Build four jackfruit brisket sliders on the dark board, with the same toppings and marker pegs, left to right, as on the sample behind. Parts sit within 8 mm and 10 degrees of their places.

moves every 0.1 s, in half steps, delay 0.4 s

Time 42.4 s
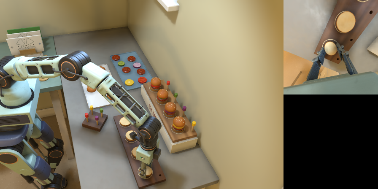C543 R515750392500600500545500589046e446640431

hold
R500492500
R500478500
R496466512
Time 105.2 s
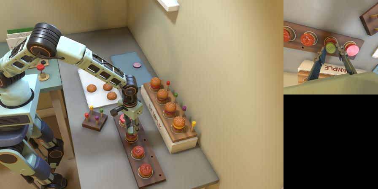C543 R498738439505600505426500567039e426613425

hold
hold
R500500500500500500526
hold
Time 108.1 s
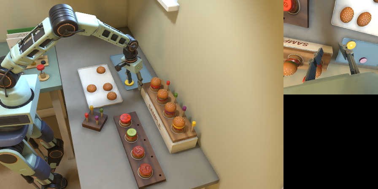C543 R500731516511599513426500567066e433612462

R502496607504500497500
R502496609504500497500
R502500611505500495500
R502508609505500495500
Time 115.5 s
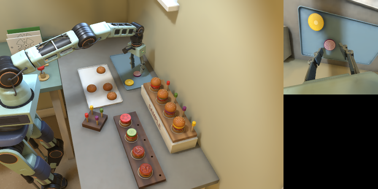C543 R503747568504600505426500567066e439653504

R500508498
R500516498
R500528498
R500532500
R500526500
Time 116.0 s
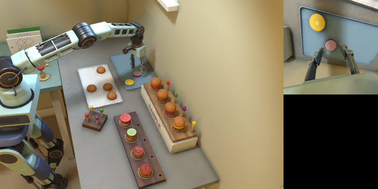C543 R503747567504600505426500567066e440652504

R502514500
R502506500
hold
hold
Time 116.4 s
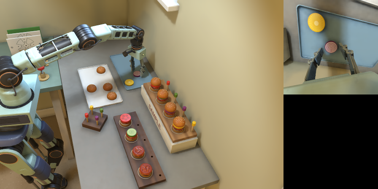C543 R503752566504600505426500567066e440655504

R500500500500500500484
hold
hold
hold
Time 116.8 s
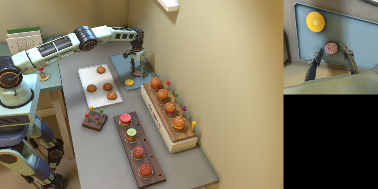C543 R504754566504600505426500567066e440657504

R500500500500500500497
hold
R500498500
R498482500
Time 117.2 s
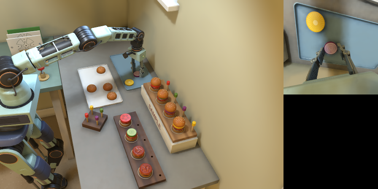C543 R504754566504600505426500567051e440657504

R499462496
R500436482
R501420464
R502422438
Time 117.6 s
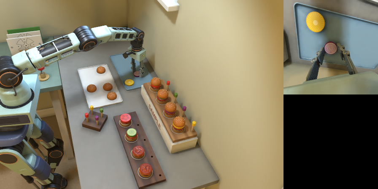C543 R504754566504600505426500567050e440656504

R501436415e503414428
R501456399e502424420
R502470395e498436423
R502480391498500502500e496446425
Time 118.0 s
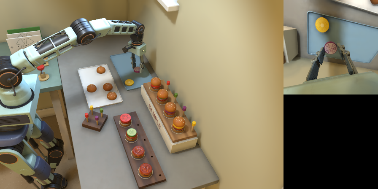C543 R504738559505600506426500567050e440640496

R502486389
R504494390
R504498390
R502502389
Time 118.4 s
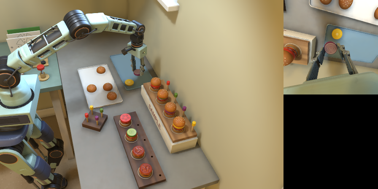C543 R504730537505600506426500567050e439625479

R502504389
R504504392
R505506388
R504504390
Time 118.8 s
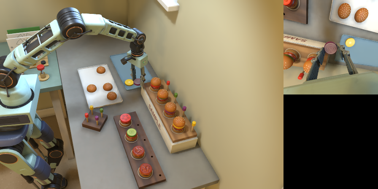C543 R504729516505600506426500567050e437618468

R502504391
R502504389498500500500
R503506387e488498440
R504506390
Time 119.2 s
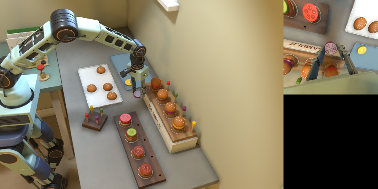C543 R505730488504600506426499567050e434613451

R502506391
R502504389
R502504389
R504504392
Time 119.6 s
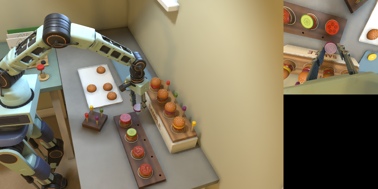C543 R505731465505600506426500567050e431612439

R504504392
R504506390
R504510396
R503518416
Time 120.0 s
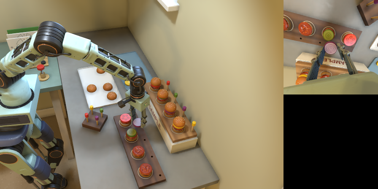C543 R505732443505600506426500567050e429613430

R503524444
R502520472
R499510490
R500502500
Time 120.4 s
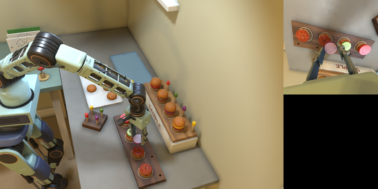C543 R506734420505600506426500567050e427617420

hold
hold
hold
R500514500
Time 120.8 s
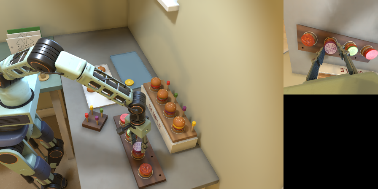C543 R506737415505600505426500567050e428620416

R500526500
R500524500
R500514500
hold
hold
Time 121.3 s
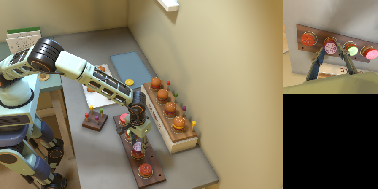C543 R506738415505600505426500567050e428621416

hold
R500500500500500500516
hold
hold
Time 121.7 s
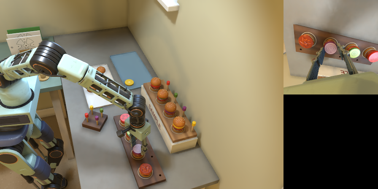C543 R506742415505600505426500567050e429622416

hold
hold
hold
R500492502
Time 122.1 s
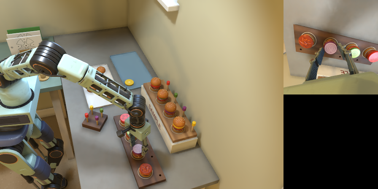C543 R506742415505600505426500567064e429622416

R499478506e492490499
R497466524500502500500e489480509
R493464554500504500500e490468527
R489474583500506502500e497468542
R487488597498510502500e504472549
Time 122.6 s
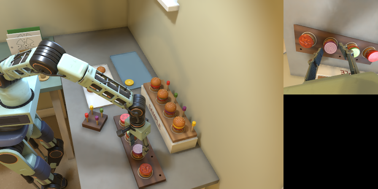C543 R506741415505600505426500567066e429622416

R487500603500512502500e509480554
R486506605500512502500e511484556
R486510605500512502500
R488508605500510502500
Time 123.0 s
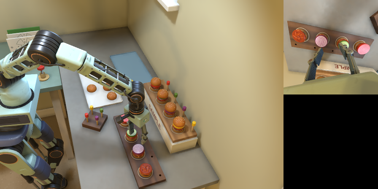C543 R504734431505600504429500571066e427615424

R489508603500510502500
R486510605500512502500
R486510607500512502500
R486510605500510500500
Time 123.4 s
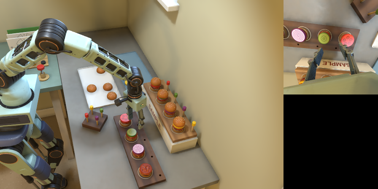C543 R502736454503600503435500576066e430612436

R488510605500510500500
R489510603500512502500
R489508603500512502500
R486508605500510500500
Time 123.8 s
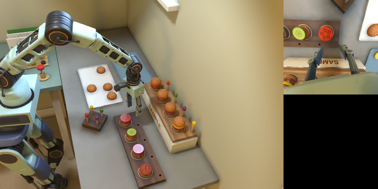C543 R499738477503600502442500582066e433612450

R486508605500510500500
R488508605500512502500e509524556
R488510607500512502500
R487510603500510500500
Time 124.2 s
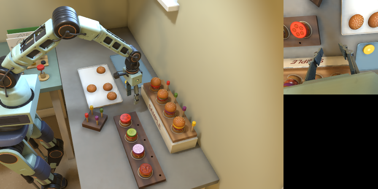C543 R497740497502600501449500586066e435614460

R486508605502510500500
R489508603502512500500
R488514591500510502500
R491520569500506500500
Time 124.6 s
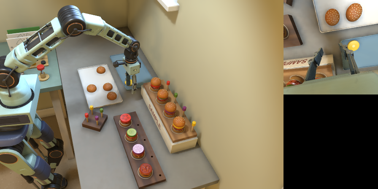C543 R494742520501600500456500590066e437619474

R497520542
R500512518
hold
R500500498
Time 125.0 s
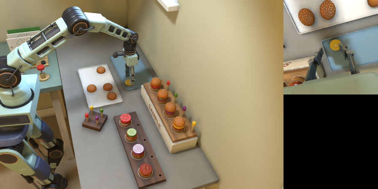C543 R492744541500600500463500593066e437627488

hold
hold
hold
R500508500
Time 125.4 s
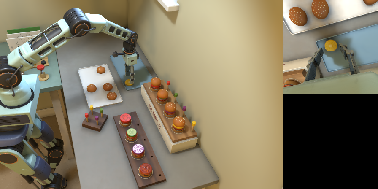C543 R491747545500600500464500593066e437630492

R502518500
R502528500
R500532502
R500526502
R500514500
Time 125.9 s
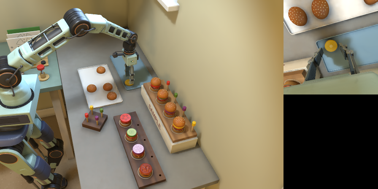C543 R491748545500600500464500593066e437630492

R500506500
hold
hold
R500500500
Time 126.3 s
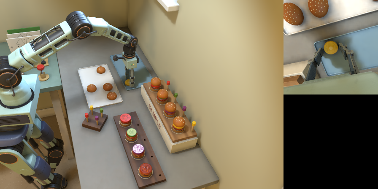C543 R492754545500600500464500593066e438634493

R500500500500500500485
hold
hold
hold
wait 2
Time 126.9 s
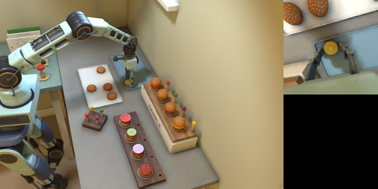C543 R492754545500600500464500593066e439634493

R500498500
R500484498
R501466492
R504446472
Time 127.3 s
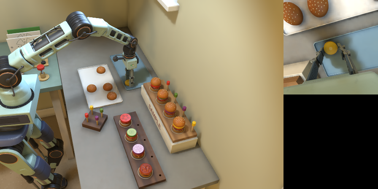C543 R492754545500600500464500593053e439634493

R507436446
R510446421
R515462403
R518476393
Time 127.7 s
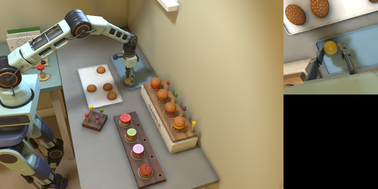C543 R492747542501600500464500593052e437629491

R518486393e501474434
R518492393498500502500
R518496391
R516500393
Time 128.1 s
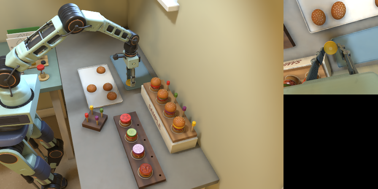C543 R494738526501600501464500593052e435620481

R518500393
R518498391
R516498393
R518498391
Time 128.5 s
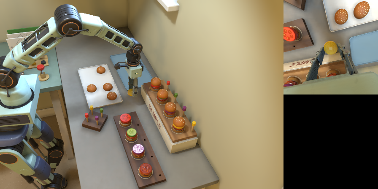C543 R498737502500600500464500593052e435615468

R518498393
R518500393
R518498391e499508443
R518498393e499510443
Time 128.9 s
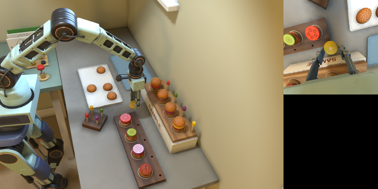C543 R501736479500600501464500593052e434613456

R518500393498500500500e499512447
R518500395
R518498393
R518498393
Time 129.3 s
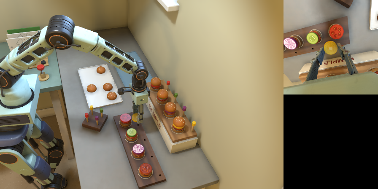C543 R505736455500600500464499593052e434614444

R516498391
R518498393
R518498393
R518500393
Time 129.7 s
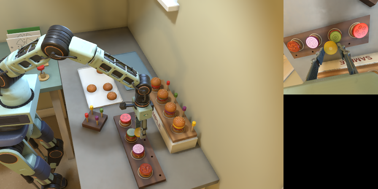C543 R509736429500600500464500593052e434619430

R518500395
R515506417
R510512441
R506512467
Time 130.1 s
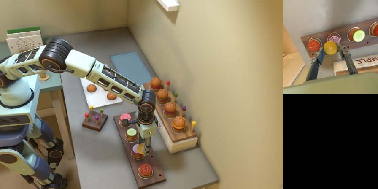C543 R512736409500600500464500593052e434624422

R504506488
hold
hold
R500500500
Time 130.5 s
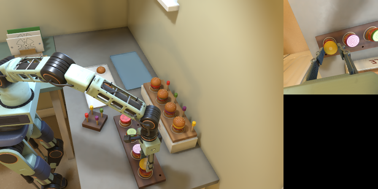C543 R514737392500600500464500593052e436633415

hold
R500502500
R500514502
R500524502
R500522502
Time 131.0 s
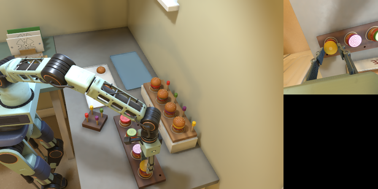C543 R515738392500600500464500593052e436634415

R500512500
hold
hold
hold
